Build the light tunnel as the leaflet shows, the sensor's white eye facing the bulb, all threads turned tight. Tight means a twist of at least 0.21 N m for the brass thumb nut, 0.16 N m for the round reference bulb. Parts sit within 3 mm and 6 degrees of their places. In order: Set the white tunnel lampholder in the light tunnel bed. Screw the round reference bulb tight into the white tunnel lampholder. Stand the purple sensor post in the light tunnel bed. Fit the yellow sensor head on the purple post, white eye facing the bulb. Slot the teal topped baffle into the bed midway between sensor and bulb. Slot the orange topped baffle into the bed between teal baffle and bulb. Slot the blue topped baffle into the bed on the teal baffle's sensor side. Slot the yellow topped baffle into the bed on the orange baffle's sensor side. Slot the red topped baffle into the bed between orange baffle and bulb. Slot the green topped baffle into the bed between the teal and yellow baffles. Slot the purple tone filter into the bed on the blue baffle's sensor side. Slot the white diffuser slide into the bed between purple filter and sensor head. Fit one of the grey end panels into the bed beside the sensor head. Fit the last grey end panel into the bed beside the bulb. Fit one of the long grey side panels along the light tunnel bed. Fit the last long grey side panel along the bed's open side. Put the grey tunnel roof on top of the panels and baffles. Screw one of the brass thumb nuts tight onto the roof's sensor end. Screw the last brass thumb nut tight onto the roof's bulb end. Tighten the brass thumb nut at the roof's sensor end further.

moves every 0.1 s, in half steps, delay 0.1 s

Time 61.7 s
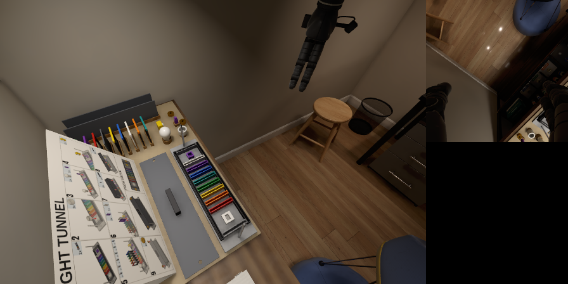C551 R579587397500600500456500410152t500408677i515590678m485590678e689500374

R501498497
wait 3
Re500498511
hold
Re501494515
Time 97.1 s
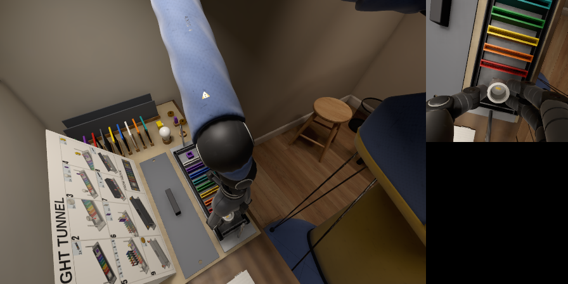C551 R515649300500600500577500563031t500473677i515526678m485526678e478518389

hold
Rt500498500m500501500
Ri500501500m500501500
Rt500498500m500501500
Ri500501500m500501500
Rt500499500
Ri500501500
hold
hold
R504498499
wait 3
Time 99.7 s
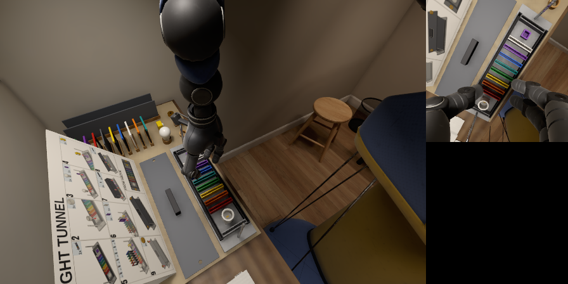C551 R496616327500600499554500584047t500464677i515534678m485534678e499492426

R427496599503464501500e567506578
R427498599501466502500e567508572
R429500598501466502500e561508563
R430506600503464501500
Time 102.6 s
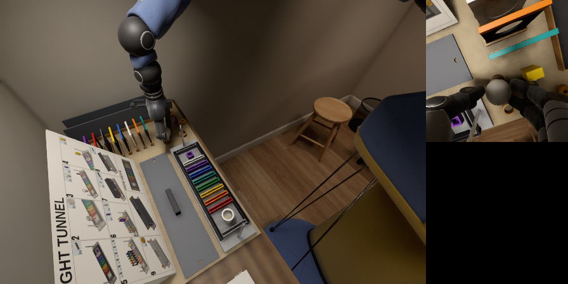C551 R457645380500600501493499600040t500469677i515531678m485530678e519506450

Rt500500499i500495500m500500501
Rt500504499i500498500m500498500
Rt500510497i500494498m500493498
Rt500515495i500491497m500489496
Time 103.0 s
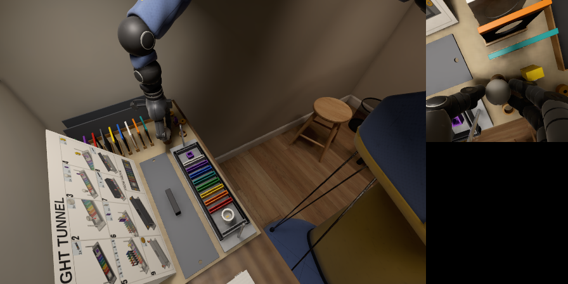C551 R457645381500600501493499600037t500470677i515529678m485529679e519506450

Rt500511497i500492498m500491497
Rt500511497i500492498m500491497
Rt500511497m500490498
Ri500491498
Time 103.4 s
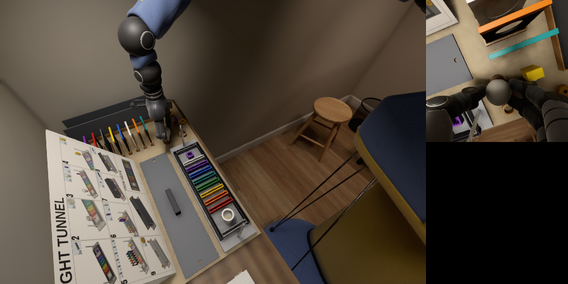C551 R457645380500600501493499600035t500471676i515529678m485528678e519506450

Rt500512497
Rm500490497
R502492499m500489497
R502470499t500513496i500490497
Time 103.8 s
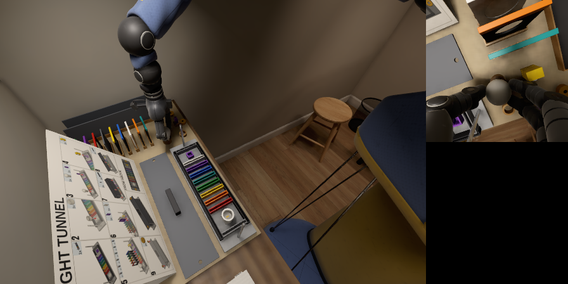C551 R457645381500600501493499600034t500472676i515529678m485528678e519506450

R505442496
R516412479t500514496
R532398461t500515495i500489497m500488496
R552410432t500516495i500488497m500487496
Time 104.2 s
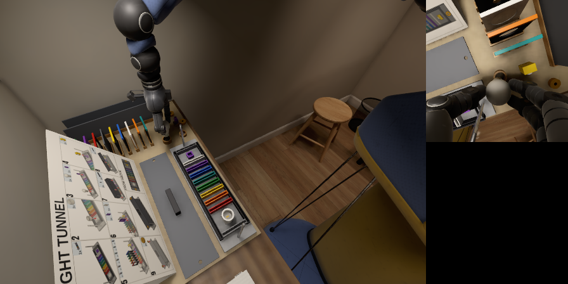C551 R459631378500600500493500600034t500472676i515528678m485528678e522502452

R567434410
R576458398500498500500e469478469
R578474393
R581488390499498498500
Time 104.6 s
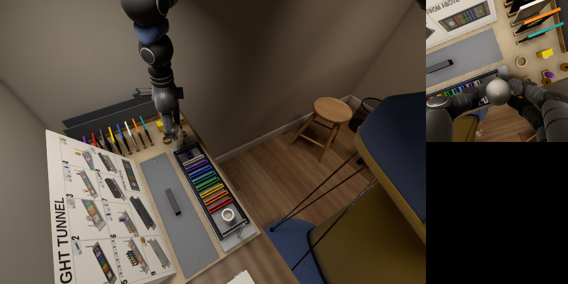C551 R472619359499600500492500600034t500472676i515528678m485528678e519496449

R585496388
R583498389499498498500e437494432
R584498391e434492424
R583500389e431498410
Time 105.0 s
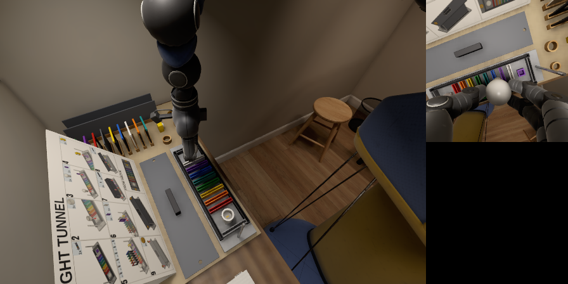C551 R489618336499600501491499600034t500472676i515528678m485528678e506494435

R583504389497498499500e431506399
R580510392e433512399
R578514397e436516389
R568528411e445528396
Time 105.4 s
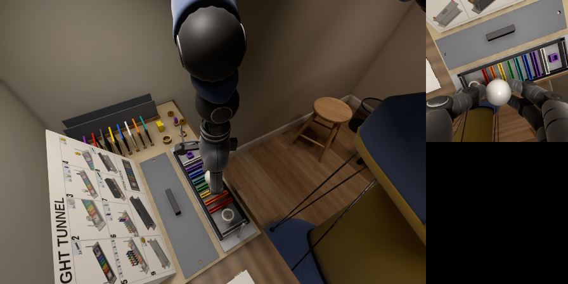C551 R506619313499600500490499600034t500472676i515528678m485528678e490493412

R554536427499498498500
R535544455
R516546479
R505530496
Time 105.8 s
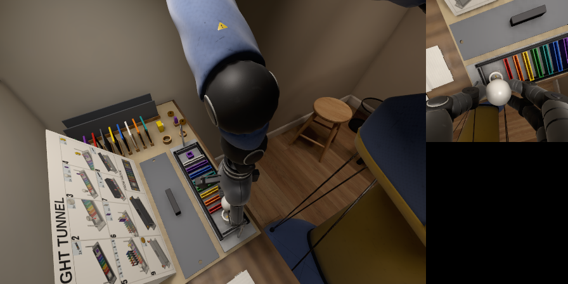C551 R515628300500600501489499599034t500472676i515528678m485528678e479500391

R504510501
R504498499498500501500
hold
hold
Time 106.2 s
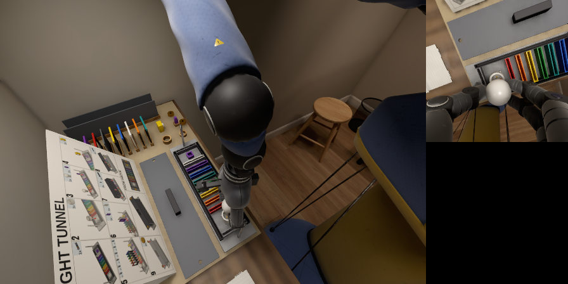C551 R515631300500600500489500599034t500472676i515528678m485528678e479504390

R501500496
R500504494
R501506496
R502508495
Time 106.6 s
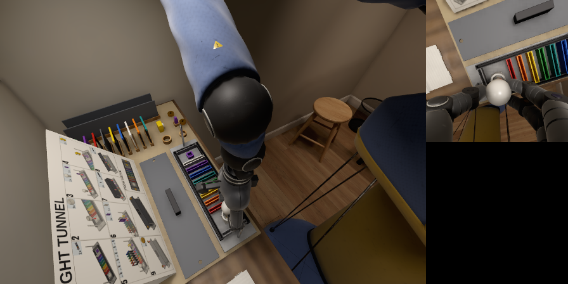C551 R515632299500600500489500599034t500472676i515528678m485528678e478505390

R503508497
R503508497
R501506497
R501506497
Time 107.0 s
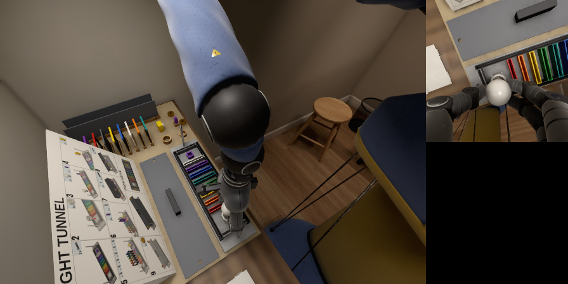C551 R515634299500600500489500599034t500472676i515528678m485528678e478507389

R502506499
R502508499
R503508497
R503506497
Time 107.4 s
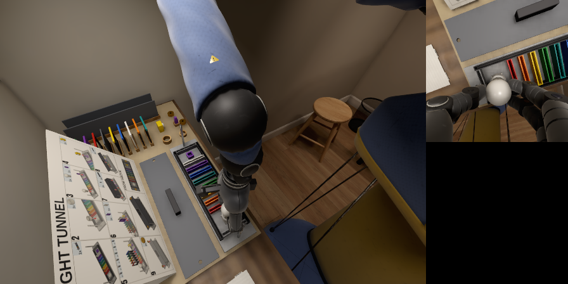C551 R515636299500600500489500599034t500472676i515528678m485528678e478508389

R501498497
hold
R503498497
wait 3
R503498497500506500500
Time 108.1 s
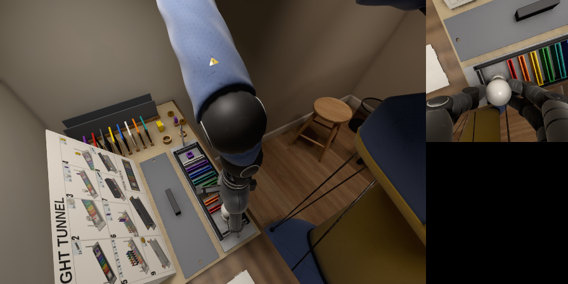C551 R515636299500600500489500599034t500472676i515528678m485528678e478509389

R501498497500538500500t500512496i500491497m500489497
R501498497498574501500t500510497i500492498m500491498
R501498497498592501500t500508498i500493498m500492498
R499498498497596499500i500494498m500493498e504508518
